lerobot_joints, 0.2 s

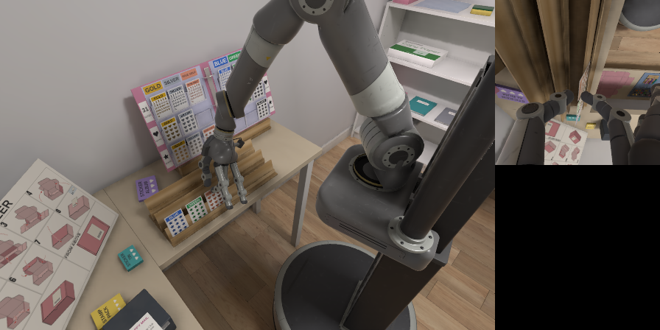R joints -34 27 -23 126 50 40 143, 497 199 870, 8 37 -93, -98 21 0, 12, tips 0 -19 176, 30 125 157, 0 16 178, -30 125 157. Torso joints 729. Base. Camera 8 639 1558, 44 -58 -68, -81 -59 -3
{"j1.pos": -33.8, "j2.pos": 26.7, "j3.pos": -23.1, "j4.pos": 125.7, "j5.pos": 50.5, "j6.pos": 40.2, "j7.pos": 142.7, "grip.pos": 8, "thumb_x.pos": 0.0, "thumb_y.pos": -19.0, "thumb_z.pos": 175.6, "index_x.pos": 30.3, "index_y.pos": 124.5, "index_z.pos": 156.6, "middle_x.pos": 0.0, "middle_y.pos": 16.5, "middle_z.pos": 178.2, "ring_x.pos": -30.3, "ring_y.pos": 124.9, "ring_z.pos": 156.8, "t1.pos": 729.5, "forward.pos": 0.0, "left.pos": 0.0, "turn_left.pos": 0.0}

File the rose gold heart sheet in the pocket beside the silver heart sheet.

{"j1.pos": -32.6, "j2.pos": 28.3, "j3.pos": -21.1, "j4.pos": 127.0, "j5.pos": 55.3, "j6.pos": 37.9, "j7.pos": 139.0, "grip.pos": 8, "thumb_x.pos": 0.0, "thumb_y.pos": -19.0, "thumb_z.pos": 175.5, "index_x.pos": 30.3, "index_y.pos": 124.1, "index_z.pos": 157.1, "middle_x.pos": 0.0, "middle_y.pos": 16.6, "middle_z.pos": 178.2, "ring_x.pos": -30.3, "ring_y.pos": 124.8, "ring_z.pos": 156.9, "t1.pos": 729.5, "forward.pos": 0.0, "left.pos": 0.0, "turn_left.pos": 0.0}
